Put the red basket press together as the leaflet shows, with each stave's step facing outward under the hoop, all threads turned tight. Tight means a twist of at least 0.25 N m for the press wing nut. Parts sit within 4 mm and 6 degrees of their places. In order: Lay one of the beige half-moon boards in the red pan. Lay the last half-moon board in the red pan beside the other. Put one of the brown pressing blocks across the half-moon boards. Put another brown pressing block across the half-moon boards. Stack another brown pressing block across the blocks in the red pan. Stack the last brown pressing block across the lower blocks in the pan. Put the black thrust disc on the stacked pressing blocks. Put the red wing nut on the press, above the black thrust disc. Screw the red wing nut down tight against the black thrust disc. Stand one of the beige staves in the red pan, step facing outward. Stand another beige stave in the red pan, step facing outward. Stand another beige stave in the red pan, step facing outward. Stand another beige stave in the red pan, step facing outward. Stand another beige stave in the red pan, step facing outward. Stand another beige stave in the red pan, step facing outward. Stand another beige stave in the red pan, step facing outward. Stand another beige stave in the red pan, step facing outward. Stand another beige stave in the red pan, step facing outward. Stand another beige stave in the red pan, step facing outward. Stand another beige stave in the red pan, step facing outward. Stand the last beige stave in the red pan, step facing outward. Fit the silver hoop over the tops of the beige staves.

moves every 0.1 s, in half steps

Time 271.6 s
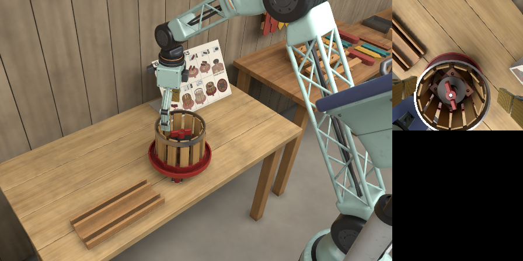C540 R489716524501600501515499599176e562568455

R493528489
R496530495
R499530502
R501530503
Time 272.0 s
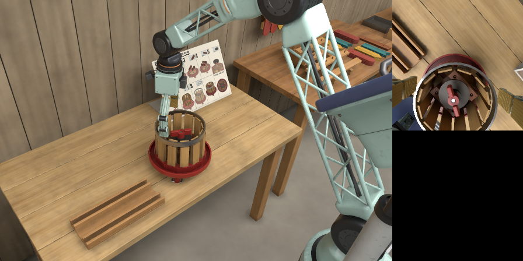C540 R488721522501600500515500599176e559570456

R500532500
R500530500
R501526498
R500528500
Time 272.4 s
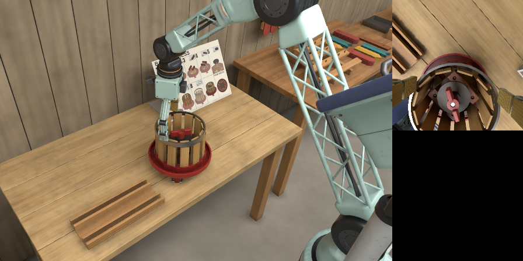C540 R488726522500600500516500599176e558572458

hold
R500526500
hold
hold
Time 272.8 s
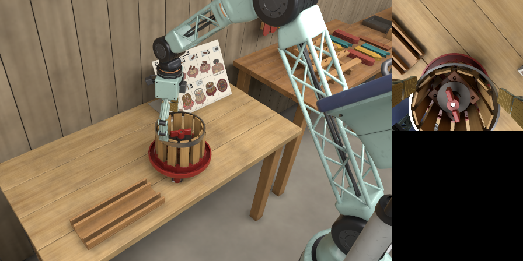C540 R488726522501600500516500599176e557572458

R500510500
R500492500
R500466500
R501440498
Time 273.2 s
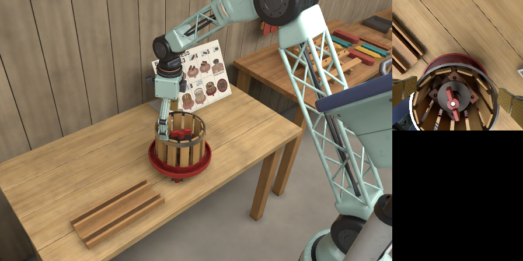C540 R488724522501600500516500599176e558571457

R504428498
R505432496
R506432494
R507436492
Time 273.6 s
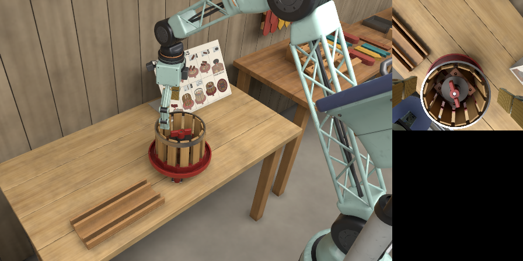C540 R489709521500600501515499599176e564565452

R506450494
R504468498
R502486501
hold
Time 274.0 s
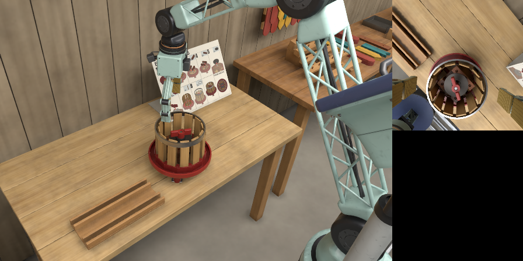C540 R490702521500600501515499599176e567563449

R500500500
hold
R500502500500498500482
R502508501500488500500
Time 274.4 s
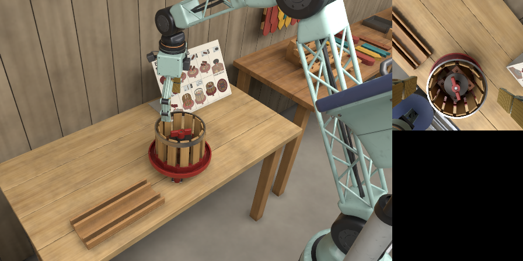C540 R490701521500600500515500599176e567563450

R506518506500474500500
R510536511500450500500
R512548514500430500500
R514556515500420500500
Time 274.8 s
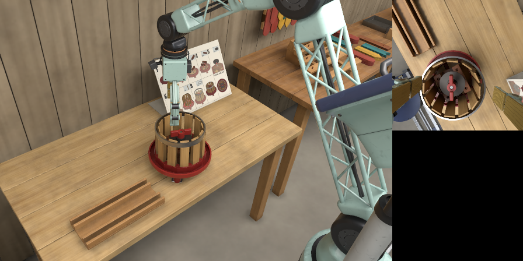C540 R491708522500600500481500598158e566565452

R517554515500420500500
R513554513500436500500
R508554510502456501500
R504554505502476501500
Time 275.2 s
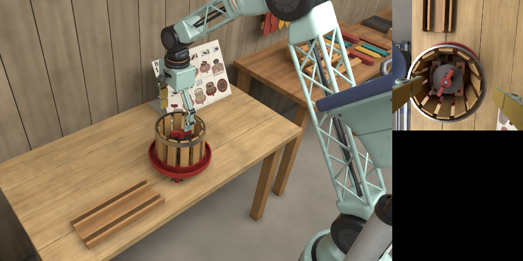C540 R494720525500600500439501579158e563568457

R503548499
R505532496
R508516491500500500500
R510502487
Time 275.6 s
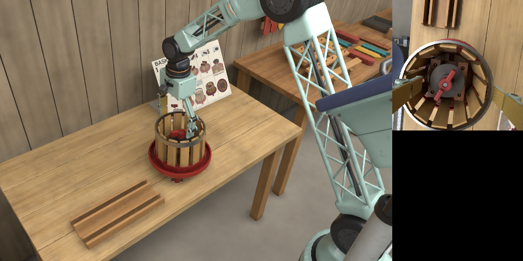C540 R495727524500600500435500576158e562570459

R510498487
hold
R504500498
hold
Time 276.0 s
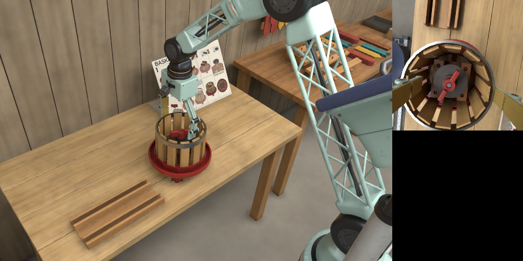C540 R496727523500600500435500576158e563569458

hold
R497492505
R492480509
R493458508
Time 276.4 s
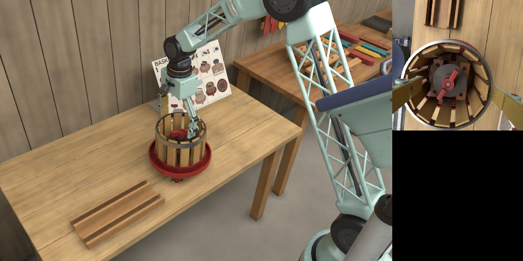C540 R496726523500600500435500576158e563569458

R496438500500500500518
R496428484
R491434469
R486440457
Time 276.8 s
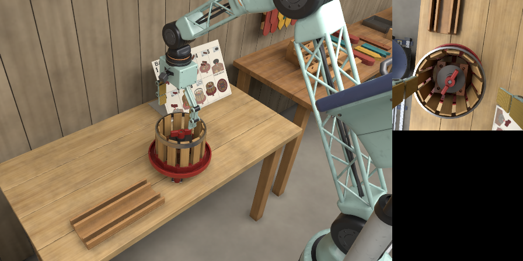C540 R494712521500600500435500576176e567564452

R486444452
R488456462
R492470474
R496486488
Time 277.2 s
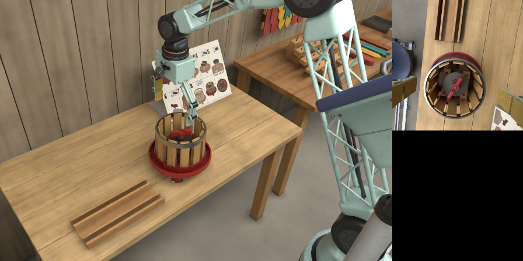C540 R492702513500600501435499576176e570560445

hold
hold
R500502500
hold
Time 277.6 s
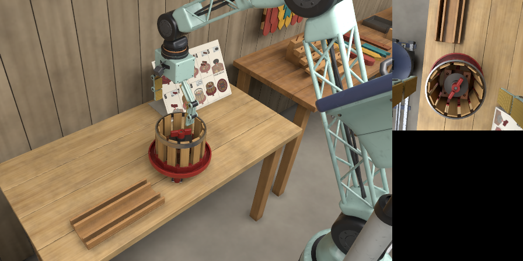C540 R492702513500600500435500576176e570560445

hold
hold
hold
hold
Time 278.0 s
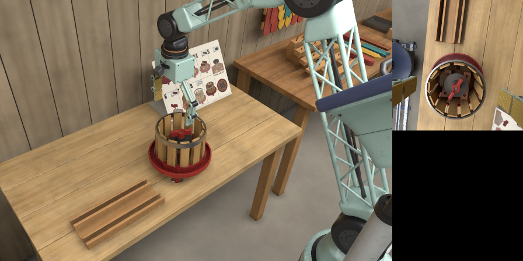C540 R492702513500600500435500576176e570560445

hold
hold
hold
hold
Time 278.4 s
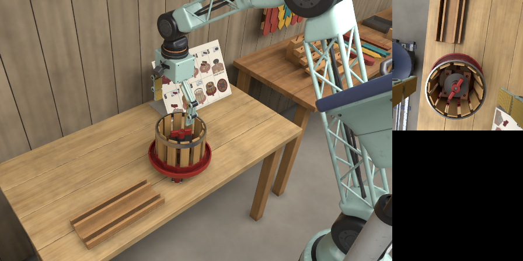C540 R492702513500600500435500576176e570560445

done
